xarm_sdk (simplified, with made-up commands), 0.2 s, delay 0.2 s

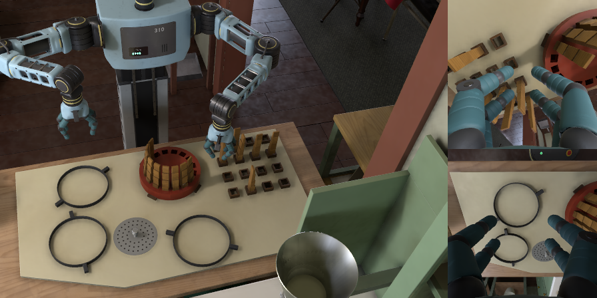R 393 -291 1139, 0 0 -100, 0 100 0, 65, tips 19 -40 131, 19 40 131, -19 40 131, -19 -40 131. L 527 156 1062, 0 1 -100, -43 -90 -1, 21, tips 19 19 131, 19 -19 131, -19 -19 131, -19 19 131. Base. Camera 1637 -260 2455, -61 24 -76, 28 96 7
right.set_servo_cartesian([392.9, -290.8, 1139.3, 179.9, -0.1, -180.0])
right.set_gripper_position(491)
right.move_thumb(18.6, -40.2, 131.1)
right.move_index(18.6, 40.5, 131.4)
right.move_middle(-18.6, 40.5, 131.4)
right.move_ring(-18.6, -40.5, 131.4)
left.set_servo_cartesian([526.7, 155.8, 1061.7, -179.3, 0.2, -25.3])
left.set_gripper_position(163)
left.move_thumb(18.6, 18.9, 130.8)
left.move_index(18.6, -18.8, 131.1)
left.move_middle(-18.6, -19.1, 131.3)
left.move_ring(-18.6, 18.8, 131.0)
base.move(0.0, 0.0, 0.0)

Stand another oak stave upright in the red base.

right.set_servo_cartesian([392.9, -291.0, 1139.3, 180.0, -0.1, -180.0])
right.set_gripper_position(488)
right.move_thumb(18.6, -40.4, 131.0)
right.move_index(18.6, 40.4, 131.4)
right.move_middle(-18.6, 40.4, 131.4)
right.move_ring(-18.6, -40.4, 131.4)
left.set_servo_cartesian([561.6, 247.9, 1054.8, -179.9, 0.1, -5.1])
left.move_thumb(18.6, 18.4, 130.8)
left.move_index(18.6, -19.1, 131.5)
left.move_middle(-18.6, -19.2, 131.2)
left.move_ring(-18.6, 19.0, 131.0)
base.move(-0.1, 0.1, 0.0)
